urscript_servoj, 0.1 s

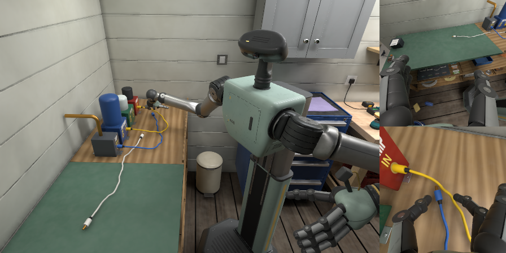R joints -15 42 51 84 -5 -87 153, 226 -880 79, -23 -63 -74, -96 26 8, 43, tips 0 -32 145, 23 102 129, 0 29 146, -23 102 129. L joints 104 132 -65 129 -63 46 160, 321 441 399, 70 -51 -50, -64 -75 -14, 126, tips 0 76 145, 23 -74 147, 0 -74 147, -23 -74 147. Torso joints 793. Base. Camera 704 629 840, -40 -76 -51, -89 46 1
servoj([-0.2682, 0.7316, 0.8824, 1.4656, -0.0899, -1.5190, 2.6623]) # right
rq_move(168) # right
set_thumb([0.000, -0.032, 0.145]) # right
set_index([0.023, 0.102, 0.129]) # right
set_middle([0.000, 0.029, 0.146]) # right
set_ring([-0.023, 0.102, 0.129]) # right
servoj([1.8083, 2.3057, -1.1299, 2.2589, -1.0925, 0.7977, 2.7903]) # left
rq_move(0) # left
set_thumb([0.000, 0.076, 0.145]) # left
set_index([0.023, -0.074, 0.147]) # left
set_middle([0.000, -0.074, 0.147]) # left
set_ring([-0.023, -0.074, 0.147]) # left
set_torso([0.793])
set_base([0.000, 0.000, 0.0000])

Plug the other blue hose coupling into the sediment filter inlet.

servoj([-0.2704, 0.7210, 0.8691, 1.4207, -0.0906, -1.4338, 2.6464]) # right
rq_move(175) # right
set_thumb([0.000, -0.029, 0.144]) # right
set_middle([0.000, 0.027, 0.146]) # right
set_ring([-0.023, 0.103, 0.129]) # right
